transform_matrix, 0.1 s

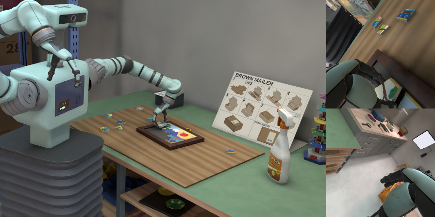R 363 -391 536, 0 0 -100, 100 0 0, 81, tips 13 -10 103, 18 89 104, 3 90 105. L 198 615 53, 9 14 -99, 55 82 17, 36, tips 12 -14 105, 17 -60 105, 3 -64 106. Base. Camera 1137 -1366 874, -40 86 -32, 90 44 5
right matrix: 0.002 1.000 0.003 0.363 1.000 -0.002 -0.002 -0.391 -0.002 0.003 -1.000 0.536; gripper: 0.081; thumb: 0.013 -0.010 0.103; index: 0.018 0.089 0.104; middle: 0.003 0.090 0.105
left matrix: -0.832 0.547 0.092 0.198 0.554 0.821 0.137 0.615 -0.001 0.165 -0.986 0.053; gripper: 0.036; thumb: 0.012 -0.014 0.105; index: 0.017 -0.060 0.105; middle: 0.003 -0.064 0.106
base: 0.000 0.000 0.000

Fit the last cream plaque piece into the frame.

left matrix: -0.818 0.564 0.112 0.199 0.575 0.808 0.132 0.616 -0.016 0.172 -0.985 0.046; gripper: 0.021; thumb: 0.012 -0.026 0.103; index: 0.017 -0.054 0.104; middle: 0.004 -0.057 0.105
